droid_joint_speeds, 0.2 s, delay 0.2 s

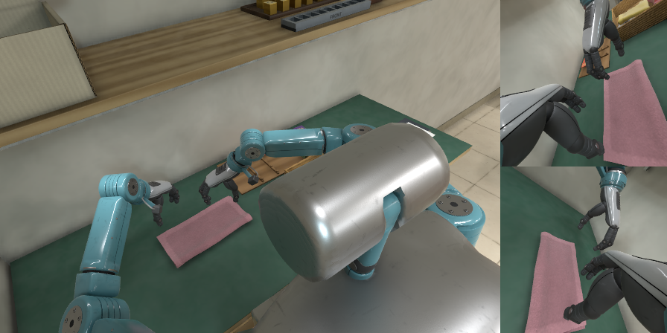R joints 92 24 -85 83 80 -54 3, 581 -20 98, 0 0 -100, 55 83 0, 69, tips 15 5 125, 21 88 126, 4 89 126. L joints 74 28 -49 78 69 -75 -14, 624 138 114, 0 0 -100, -64 77 0, 74, tips 15 -3 124, 21 -92 125, 4 -92 125. Torso joints 251. Base. Camera -23 223 794, 65 -38 -66, -55 -84 -6

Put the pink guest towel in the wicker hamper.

[-0.08, -0.12, 0.09, -0.11, 0.29, -0.10, -0.68, 0.24, 0.000, -0.006, 0.000, 0.000, 0.006, 0.000, 0.000, 0.005, 0.000, 0.12, -0.19, 0.01, -0.38, 0.31, -0.16, -0.73, 0.14, 0.000, 0.009, 0.000, 0.000, -0.008, 0.000, 0.002, -0.006, 0.000, 0.000, 0.000, 0.000, 0.00]
